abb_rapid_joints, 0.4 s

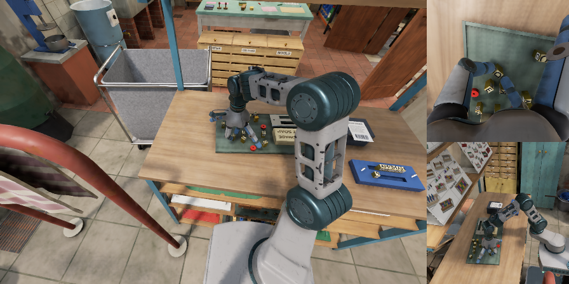R joints 25 -61 22 100 1 58 63, 533 160 47, 2 0 -100, 88 -48 2, 24, tips 0 -22 158, 124 0 138, 0 22 158, -125 0 138. Torso joints 546. Base. Camera 14 174 651, 60 9 -79, 15 -99 0
MoveAbsJ [24.8,-61.0,21.6,100.0,1.5,57.7,63.5], vmax, fine, tool0;
g_MoveTo 24.3;
Set_thumb [0.0,-21.5,157.7];
Set_index [124.5,0.0,137.7];
Set_middle [0.0,21.8,157.8];
Set_ring [-124.5,0.0,137.6];
Set_torso [546.2];
Set_base [0.0,0.0,0.0];

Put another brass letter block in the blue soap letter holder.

MoveAbsJ [24.9,-61.2,21.8,100.4,1.4,57.1,63.5], vmax, fine, tool0;
g_MoveTo 16.0;
Set_thumb [0.0,-15.5,157.7];
Set_index [126.5,0.0,134.7];
Set_middle [0.0,15.8,157.8];
Set_ring [-128.5,0.0,133.6];
